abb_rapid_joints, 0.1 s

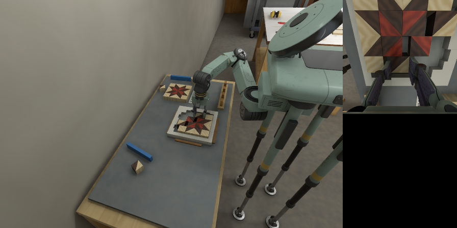R joints 75 108 -64 139 -59 92 -20, 502 9 917, 0 0 -100, 100 -1 0, 41. Torso joints 585. Base. Camera 370 783 1647, 27 -68 -68, -95 -31 -7
MoveAbsJ [74.5,108.1,-63.9,139.0,-58.9,92.1,-20.3], vmax, fine, tool0;
g_MoveTo 40.9;
Set_torso [584.9];
Set_base [0.0,0.0,0.0];

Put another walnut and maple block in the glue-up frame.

MoveAbsJ [74.5,108.1,-64.0,139.0,-59.0,92.1,-20.3], vmax, fine, tool0;
g_MoveTo 51.1;
